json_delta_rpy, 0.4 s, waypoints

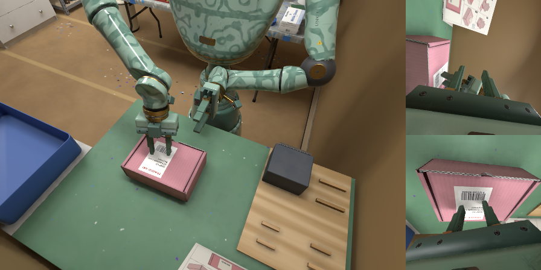R 519 14 914, 32 12 -94, -35 94 0, 40. L 433 100 994, 100 5 1, -1 0 100, 40. Base. Camera 779 269 1474, -53 -23 -81, -42 91 1

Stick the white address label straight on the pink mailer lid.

{"right": {"position": {"x": -17.3, "y": -0.7, "z": -11.3}, "rotation": {"roll": 0.1, "pitch": 0.1, "yaw": 0.0}}, "left": {"position": {"x": -0.2, "y": -0.2, "z": 0.0}}, "base": {"forward": -0.1, "left": 0.1, "turn_left": 0.0}}
